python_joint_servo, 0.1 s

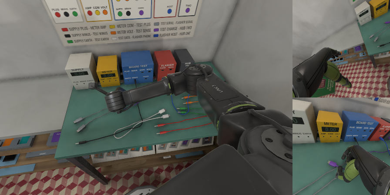R joints 69 30 -94 101 -156 85 -41, 549 -109 31, 34 27 -90, 63 -77 0, 13, tips 17 27 106, 18 67 108, 6 43 74, -10 40 66, -22 39 59. L joints 110 96 -85 142 82 -81 46, 332 327 258, 0 0 -100, -100 0 0, 96, tips 15 12 123, 21 -106 124, 4 -106 125, -13 -107 122, -28 -104 102. Torso joints 459. Base. Head -29 49. Camera 90 -36 575, 57 -32 -76, -49 -87 0
right.servo_j([1.196, 0.524, -1.641, 1.755, -2.717, 1.483, -0.715])
right.gripper.move(0.013)
right.move_thumb(0.017, 0.027, 0.106)
right.move_index(0.018, 0.067, 0.108)
right.move_middle(0.006, 0.043, 0.074)
right.move_ring(-0.010, 0.040, 0.066)
right.move_little(-0.022, 0.039, 0.059)
left.servo_j([1.913, 1.678, -1.482, 2.471, 1.425, -1.412, 0.808])
left.gripper.move(0.096)
left.move_thumb(0.015, 0.012, 0.123)
left.move_index(0.021, -0.106, 0.124)
left.move_middle(0.004, -0.106, 0.125)
left.move_ring(-0.013, -0.107, 0.122)
left.move_little(-0.028, -0.104, 0.102)
torso.move(0.459)
base.move(0.000, 0.000, 0.000)
head.move(-0.510, 0.864)

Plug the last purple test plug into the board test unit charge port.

right.servo_j([1.188, 0.493, -1.641, 1.714, -2.720, 1.485, -0.705])
right.gripper.move(0.014)
right.move_thumb(0.017, 0.026, 0.106)
right.move_index(0.017, 0.067, 0.107)
right.move_little(-0.021, 0.039, 0.058)
left.servo_j([1.912, 1.678, -1.483, 2.470, 1.425, -1.412, 0.807])
